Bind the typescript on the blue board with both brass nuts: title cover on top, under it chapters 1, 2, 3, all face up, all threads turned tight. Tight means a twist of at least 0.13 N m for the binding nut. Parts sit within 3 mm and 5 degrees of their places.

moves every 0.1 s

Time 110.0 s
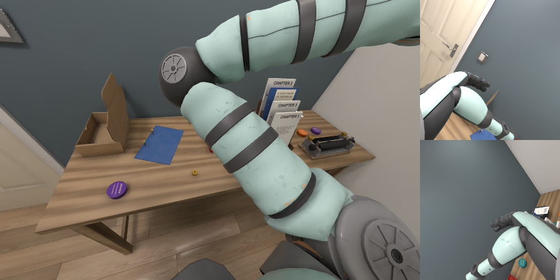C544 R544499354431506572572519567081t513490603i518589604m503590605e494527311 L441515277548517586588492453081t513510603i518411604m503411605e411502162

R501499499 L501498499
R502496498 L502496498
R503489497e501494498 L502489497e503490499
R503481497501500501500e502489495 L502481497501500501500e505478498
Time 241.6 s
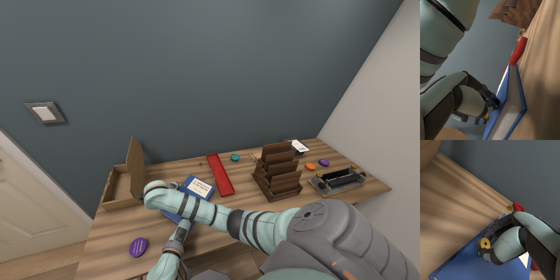C537 R464653341499600501526500597016t512524604i520553605m504551605e530625303 L481655318486572568461559430000t510461603i518459605m503458606e437633210

R499499500499464500500t500498500i500502500m500502500
R501500499499450499500t501498500i500503500m500502500
R502500499499446499500t500498500i500503500m500502500e548460550
R502499499499446499500t500496500i500504500m500506500
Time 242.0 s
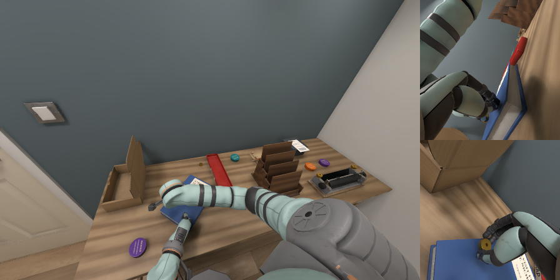C538 R464653341499600501472499596021t512522604i520555605m504554605e548614321 L481655317486572568461559430000t510462603i518459605m503458606e437633210

R502499499499447499500m501505500
R501499499499450500500t501498500
R501498500499454500500
R501498500499458500500i500501500m500501500
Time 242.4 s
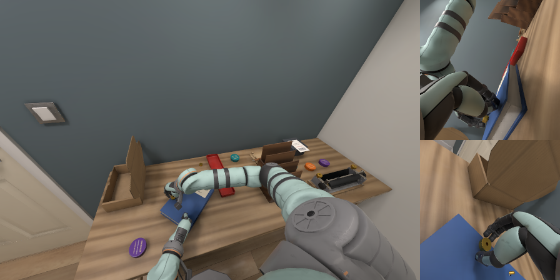C537 R464653341500600501410500543028t512519604i520559605m505559605e558598333 L481655317486572568461559429000t510462603i518459605m503458606e437633210

R501499500499462500500
R501498501499466500500
R500497501500468500500
R500498500500468500500
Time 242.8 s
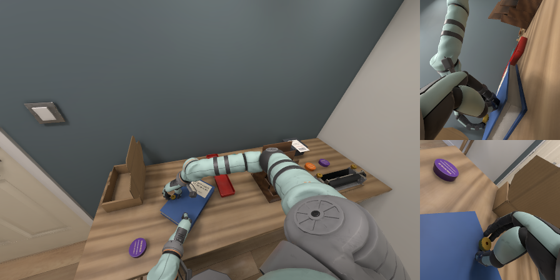C537 R464653341500600501400500491029t512518604i520559605m505560605e557588339 L481655317486572568461559429000t510462603i518459605m503458606e437633209

R500499500499466499500
R500499500499460499500
R500498499500453500500
R499497498500448501500
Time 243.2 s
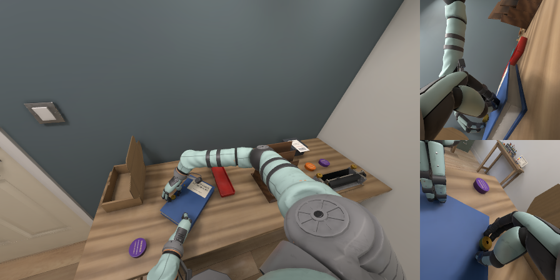C538 R464653341501600501423501436029t512518604i520560605m505560605e547588340 L481655317486572568461559429000t510462603i518459605m503458606e437633209

R499498498499447500500
R499498499500446500500
R500498499500446500500
R500498499500458499500
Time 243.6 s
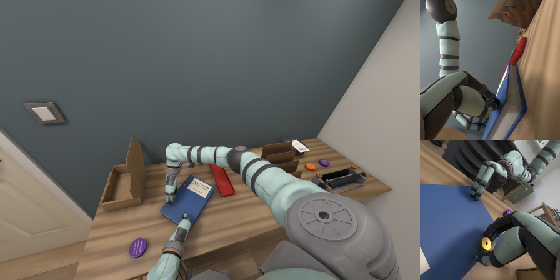C538 R464653341499600499492499400029t512518604i520560605m505560605e527588338 L481655317486572568461559429000t510462603i518459605m503458606e437633209

R500498499501480499500
R501498499501495499500
hold
hold
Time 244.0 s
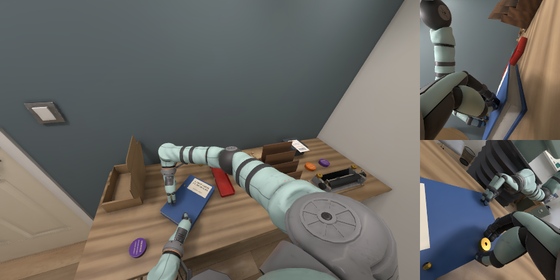C538 R464653341500600499511499401029t512518604i520560605m505560605e522587336 L481655317486572568461559429000t510462603i518459605m503458606e437633209

Rt500505500i500496500m500495500
hold
Rt500505500i500496500m500495500
Rt500504500i500496500m500495500
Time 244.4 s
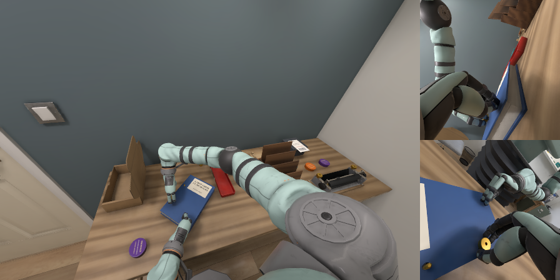C538 R464653341500600500510500401020t513523604i520556605m505555605e522587336 L481655317486572568461559429000t510461603i518459605m503458606e437633209

Rt500504500i500496500m500495500
Rt500499500i500496500m501500500
Rt500502499i500499500m500498499
Rt501509498i500497499m500496498
Rt501515496i499495498m499492497
Rt501512497m500494498
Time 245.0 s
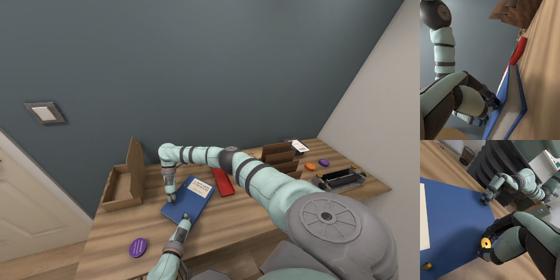C538 R464653341500600500510500401015t513525604i520553605m505553605e522587336 L481655317486572568461559429000t510462603i518459605m503458606e437633209

R501499499501512500500m500494498
R501499499501533500500m500494498
R501499499500547500500t501512497
R501499500500552501500t502513496i499494498m500493497e548503506
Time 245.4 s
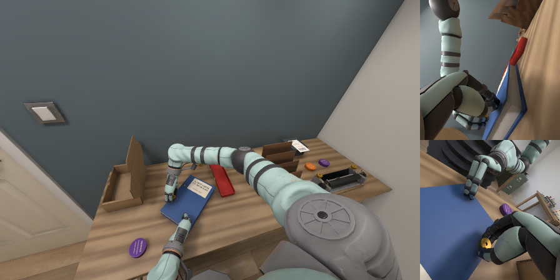C538 R464653341501600501459501409015t512525604i520553605m505553605e533589339 L481655317486572568461559429000t510462603i518459605m503458606e437633209

R500499500500552501500t502515495m500492497
R501499499500550500500t502515495i499493498
R500499499500546501500
R500499499500539501500m499491496
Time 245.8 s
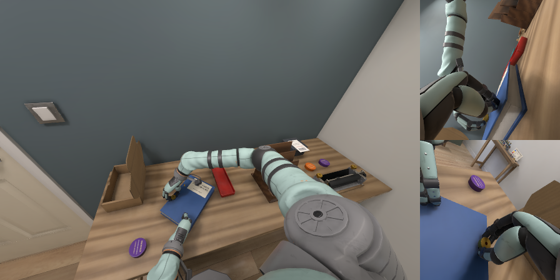C537 R464653341501600501409501458014t512526604i520553605m506553605e551588340 L481655317486572568461559430000t510462603i518459605m503458606e437633210

R500499499500532501500
R500499499500528500500
R500499499500525500500
R500499499500523501500
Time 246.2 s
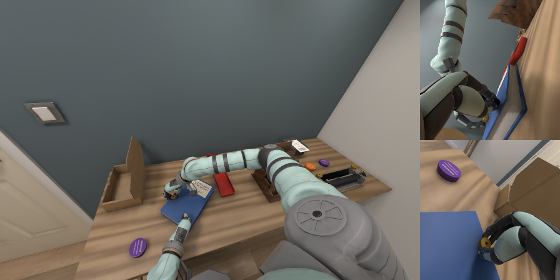C537 R464653341500600500400500497014t512526604i520553605m505552605e556586340 L481655317486572568461559429000t510462603i518459605m503458606e437633210

R500499499500524500500t502510497i499495499m500494498
R500499500500525500500t502511497
R500499500500527500500
R500499499500530500500t502513496i499494498m500493497
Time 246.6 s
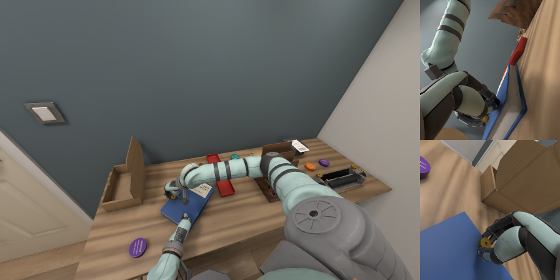C537 R464653341500600499407500536015t513525604i520553605m505552605e558592337 L481655317486572568461559429000t510462603i518459605m503458606e437633210

R500499499501533500500t501511497m500494498
R500499499501535500500t501513496
R500499499500538500500t501515495i499493498m500493497
R500499500500541500500m500492497
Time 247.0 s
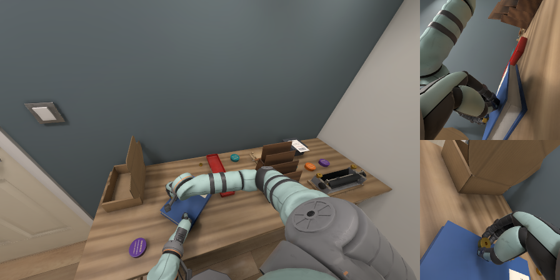C537 R464653341500600499439501579014t513526604i520553605m505552605e554603331 L481655317486572568461559429000t510461603i518459605m503458606e437633210

R500499500501543500500
R499499499501544500500t502516495e466532473
R499498499501545499500
R499498500501547499500
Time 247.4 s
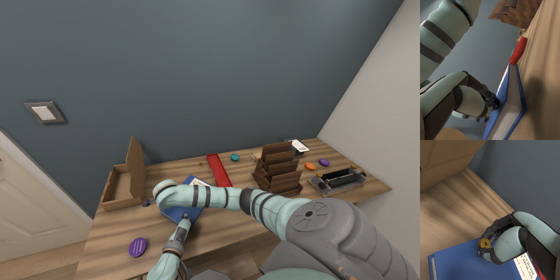C538 R464653341499600500493500600014t512525604i520552605m505552605e541617318 L481654317486572568461559429000t510461603i518459605m503458606e437633210

R500499499501538499500
R500499498500518499500
R500499499
Rt503514496i499495498m500494497
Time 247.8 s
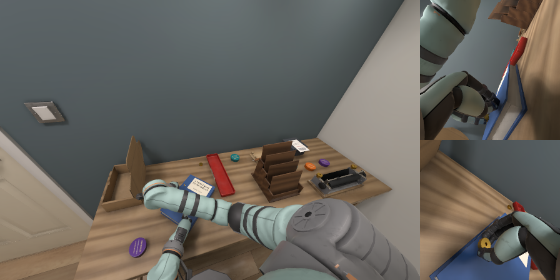C538 R464653341500600499527500596014t512525604i520552605m505552605e531623307 L481654317486572568461559430000t510461603i518459605m503458606e437633210

Rt503511497i499496499m500495498
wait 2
R499498500
hold
Rt502512496
Rt502514496i499495498m499493497
Rt503516495i499494498
Rt502512496i499495498m500494497
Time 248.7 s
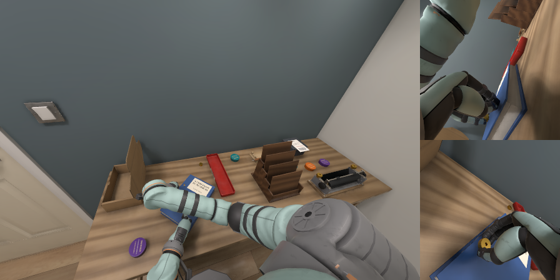C538 R464653341500600500527500596015t512525604i520552605m505552605e530623307 L481654317486572568461559430000t510461603i518459605m503458606e437633210

R499498500501498501500t501504499i500498500m501498499
R499498500501493501500t500499500i500501500m501501500e507494512
R499498500500477500500t500499500i500502500m500502500
R499499500499460500500t501498500i500503500m500502500
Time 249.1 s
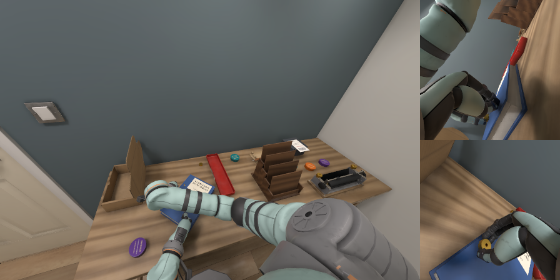C537 R464653341500600501511499599018t512523605i520553605m506554606e535620313 L481655317486572568461559430000t510461603i518459605m503458606e437633210

R501499500499451500500t501498500i500503500m500502500
R502499500499450500500t500495500i500505500m500506500e541460540
R501499499499451500500m500505500
R501499499499452500500t500496500
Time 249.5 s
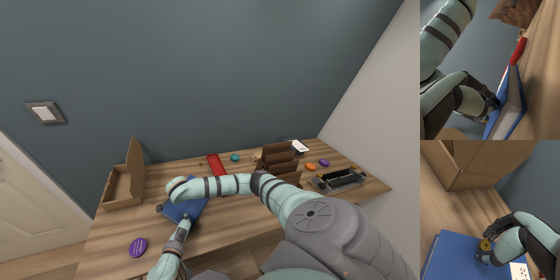C538 R464653341501600500442500581027t513519605i520558605m505559605e551605330 L481655317486572568461559429000t510462603i518459605m503458606e437633210

R501498499499454501500t500499500i500502500
R501498500499458501500t500501500
R500498500499462500500
R500498500499465500500
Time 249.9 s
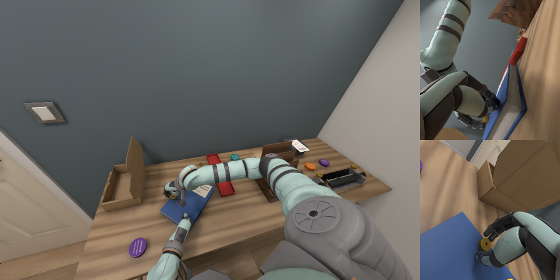C538 R464653341501600500405501531029t513518605i520560605m505560605e557592337 L481655317486572568461559429000t510462603i518459605m503458606e437633210

R500498500499469501500
R500498500499472501500
R501498500500473500500
R500498500500473500500
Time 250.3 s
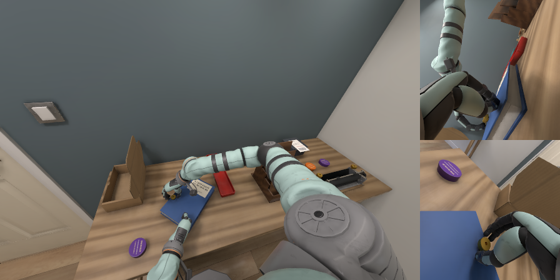C538 R464653341500600500400500492028t513519605i520560605m505560605e554583341 L481655317486572568461559429000t510462603i518459605m503458606e437633209

R500498499500470500500
R500498499499465500500
R500498499499458500500
R499498498500452500500
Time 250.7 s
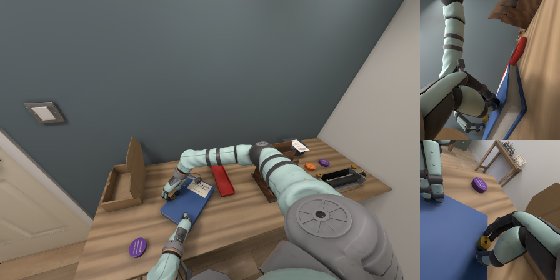C538 R464653342500600500416500446028t513519605i520560605m505560605e547585341 L481655317486572568461559429000t510462603i518459605m503458606e437633209

R499498498500450500500
R499498499500450500500
R499498499500450500500
R500498499500454499500
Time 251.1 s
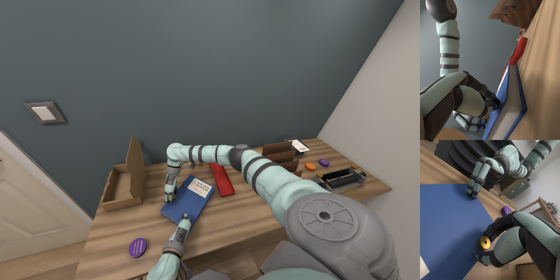C538 R464653341499600499485499401028t513519605i520560605m505560605e528587338 L481655317486572568461559429000t510461603i518459605m503458606e437633209

R500498499501471499500
hold
R501498499501498499500
hold
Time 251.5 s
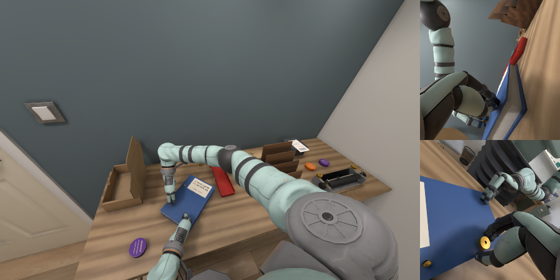C538 R464653341500600500511500401028t513519605i520560605m505560605e521586337 L481655317486572568461559429000t510461603i518459605m503458606e437633209

hold
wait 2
R501499499
hold
R501499499
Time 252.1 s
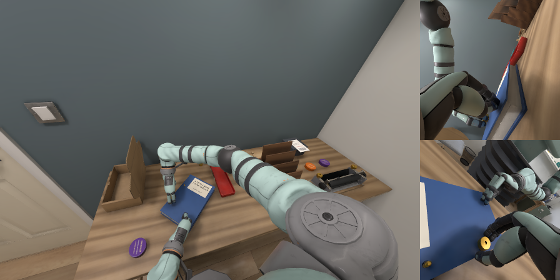C538 R464653341500600500511500401028t513519605i520560605m505560605e521586337 L481655317486572568461559429000t510461603i518459605m503458606e437633209

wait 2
Rt500505500i500496500m500494500
hold
Rt500505500i500496500
Rt500505500i500496500m500494500
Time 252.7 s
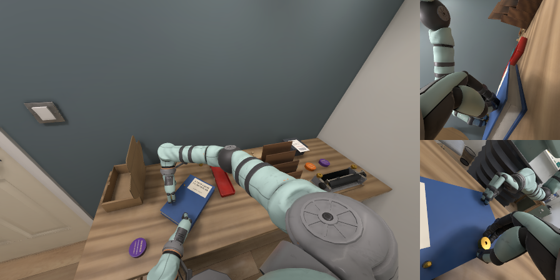C538 R464653341500600500511500401020t513523605i520556605m505555606e521586337 L481655317486572568461559429000t510461603i518459605m503458606e437633209

Rt500504500i500496500m500494500
Rt500501500i500501500m500499499
Rt501506498i500498499m500497498
Rt501512496i499495499m499494497
Rt502516494i499492498m499491496
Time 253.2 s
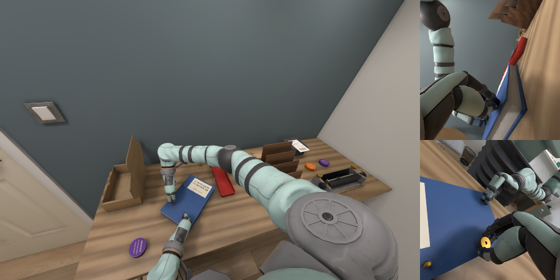C538 R464653341500600500511500401016t513526604i520555605m506554606e521586337 L481655317486572568461559430000t510461603i518459605m503458606e437633209

Rt501515495
R501498499500512500500m500491496
R501499499500534500500i499492498e531500509
R501499499500549500500t502515495m500492497
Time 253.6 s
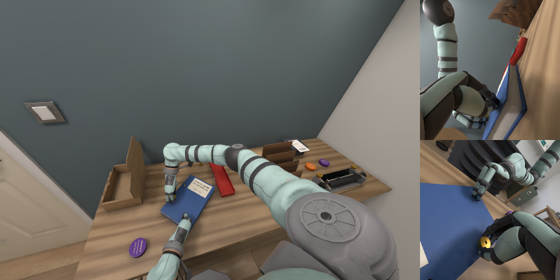C538 R464653341501600500478500403014t512527604i520554605m505552605e527586338 L481654317486572568461559430000t510461603i518459605m503458606e437633209

R501498499500554501500
R501499499500553501500
R501499499500551500500e540493503
R500499498500546501500
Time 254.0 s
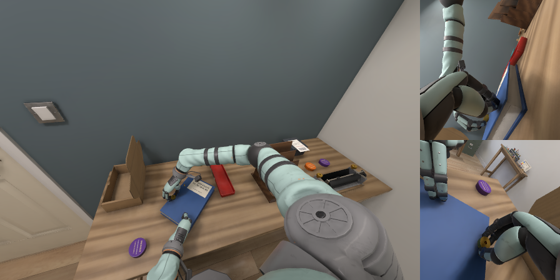C538 R464653341501600500416501446014t512526604i520554605m505551605e547585341 L481655317486572568461559429000t510462603i518459605m503458606e437633209

R500499498500538501500
R500499498500531501500
R500499498500526500500
R500498498500524500500t504516495m500494498
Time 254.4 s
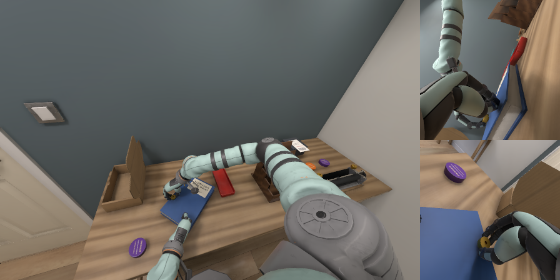C538 R464653341501600500401501489013t511526604i520554605m505551605e553581342 L481655317486572568461559429000t510462603i518459605m503458606e437633209

R499499498500523500500
R499499498500523500500
R499499498500524500500
R499499498500527500500
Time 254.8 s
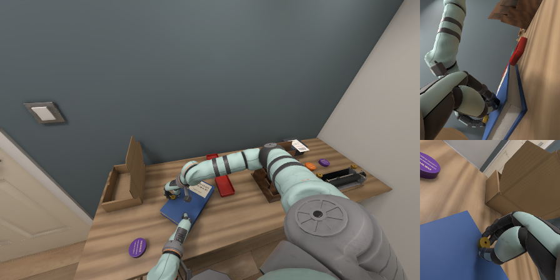C538 R464653341500600499403501525014t511526604i520553605m505551605e556585340 L481655317486572568461559429000t510462603i518459605m503458606e437633209

R499498498501530500500
R499498499501534500500
R498499499501537500500
R498499498501539500500
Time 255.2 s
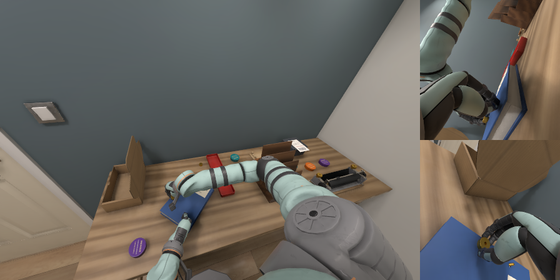C538 R464653341500600500428500570014t511525604i520553605m505551605e555596335 L481655317486572568461559429000t510462603i518459605m503458606e436633210

R499499499501541500500t506517495m500495498
R499499499501543500500
R498498499501545499500e467532476
R498498499500546499500
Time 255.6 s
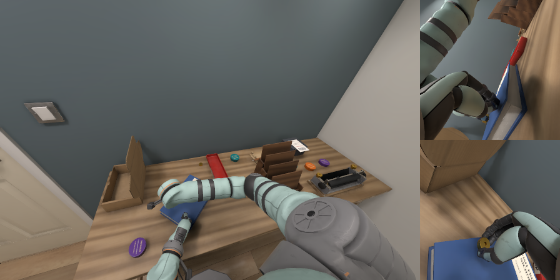C537 R464653341499600500477500597014t512525605i520553605m505550605e544609327 L481655317486572568461559429000t510462603i518459605m503458606e436633210

R498498500501546499500
R498498499501535499500
R499498499501517499500
hold
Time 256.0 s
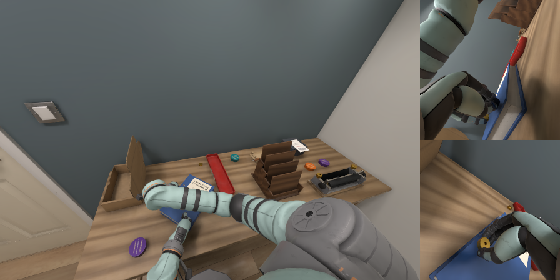C537 R464653341499600500527500596014t512525605i520553605m505551605e532619314 L481654317486572568461559430000t510461603i518459605m503458606e437633210

hold
R499499500500498499500t505513496i499495498m500496498
R498499500500493499500t502505499i499498499m500499499
R498498500500476500500t500499500i500501500m500501500
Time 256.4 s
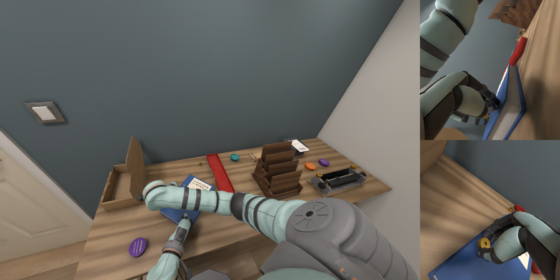C537 R464653341500600501518499598015t512525605i520553605m505552605e533619315 L481654317486572568461559430000t510462603i518459605m503458606e437633210

R499499500499458500500t500499500i500501500m500501500
R501499500499449499500t500499500i500502500m500501500
R502499499499448499500t500498500i500503500m500502500
R502499499499449499500t500495499i500506500m500507499
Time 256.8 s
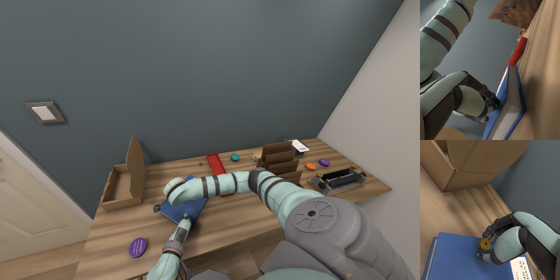C538 R464653341500600501448499585021t512522605i520556605m505554605e548605330 L481654317486572568461559429000t510462603i518459605m503458606e437633210

R501499500499451499500i500504500m500507499
R501499500499454500500t501497500m500505500e518465518
R501499499499457500500t501500500i500501500
R501499499499461500500
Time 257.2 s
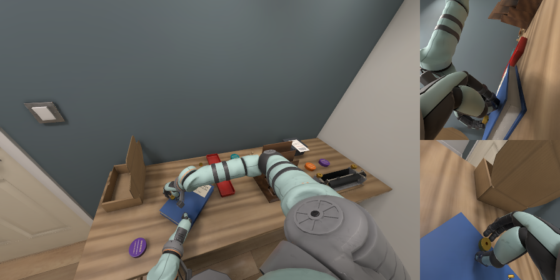C538 R464653341501600500406500535029t512518604i520559605m505560605e556590338 L481655317486572568461559429000t510462603i518459605m503458606e437633210

R501499500499466500500
R501498500499470500500
R500498501500473500500
R500498501500475500500
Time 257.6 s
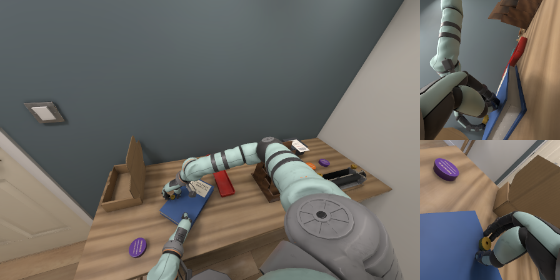C538 R464653341500600501400500492028t513519604i520559605m505560605e554580342 L481655317486572568461559429000t510462603i518459605m503458606e437633209

R500498500500475500500
R500498500500472500500
R500498499499467500500
R500499498499458500500
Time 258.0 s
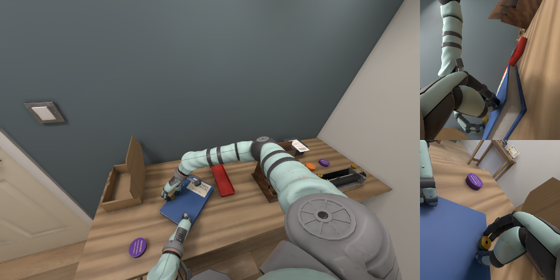C538 R464653341500600500415500448028t513519604i520559605m505560605e549580343 L481654317486572568461559429000t510462603i518459605m503458606e437633209

R500498498500452500500
R499498498500449500500
R499498499500449500500
R500498499500449500500
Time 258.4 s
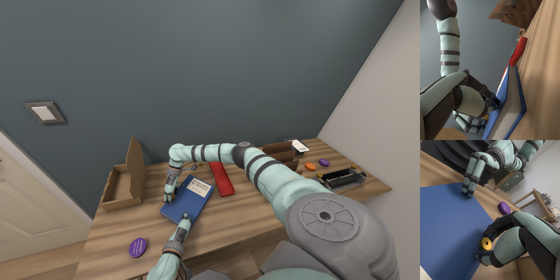C538 R464653341499600500474499403028t513519604i520559605m505560605e533585340 L481654317486572568461559429000t510462603i518459605m503458606e437633209

R500498499500452499500
R500498499501470499500
R500498499501489499500
hold
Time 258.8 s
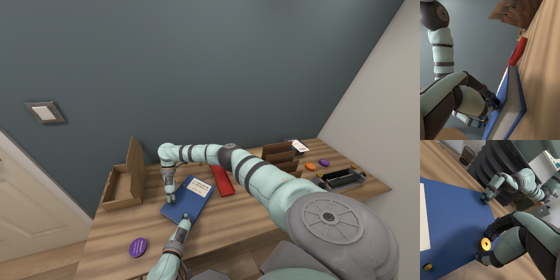C538 R464653341500600499511499401028t513519604i520559605m505560605e521585337 L481654317486572568461559430000t510462603i518459605m503458606e437633209

hold
Rt500503500i500498500m500497500
Rt500505500i500496500m500495500
Rm500495500
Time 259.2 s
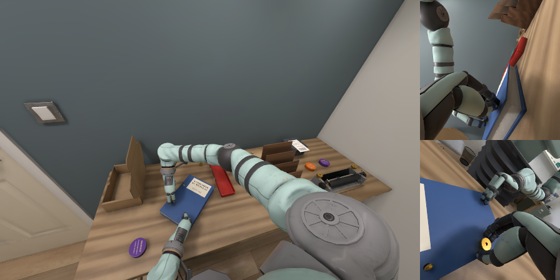C538 R464653341500600500511500401022t513522604i520557605m505557605e521585337 L481654317486572568461559429000t510462603i518459605m503458606e437633209

Rt500504500i500496500m500495500
Rt500504500i500496500m500495500
Ri500496500m500495500
Rt500499500i500496500m500500499
Rt500503499i500499500m500498499
Rt501510497i499497499m500495498
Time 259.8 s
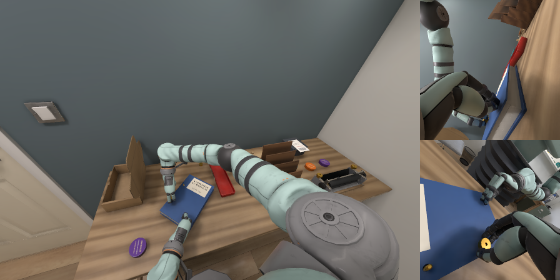C538 R464653341500600500511500401017t513524604i520553605m505554605e521585337 L481655317486572568461559430000t510462603i518459605m503458606e437633209

Rt501515495i499495498m500492497
R500499500500504500500t501511497m500493498
R501499499500521500500e518498506
R501499499501540500500
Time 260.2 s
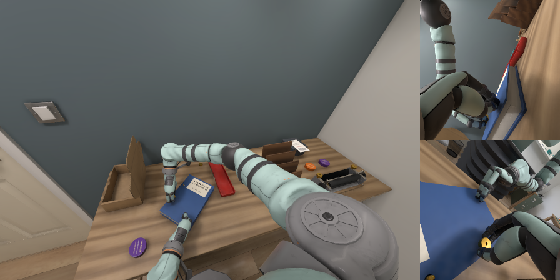C538 R464653341500600500489500401015t513526604i520553605m505553606e524584338 L481655317486572568461559430000t510462603i518459605m503458606e437633209

R501499499501549500500t501511497m500493497
R501499500500551501500t501513496i499495498
R501499500500550501500t501515495i499494498m499492496e543495505
R501499500500547501500m499491496
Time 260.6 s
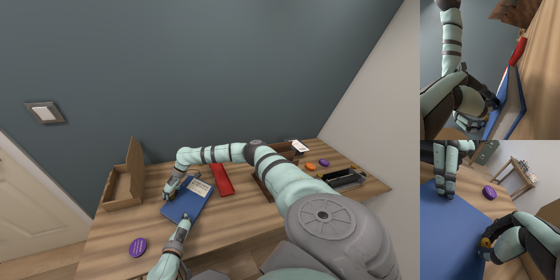C538 R464653341501600501424501435014t513526604i520553605m505553605e543583342 L481655317486572568461559430000t510462603i518459605m503458606e437633210

R500499500500541501500t502515495i498493498
R500499500500535500500
R500499500500529500500
R500499500500524501500
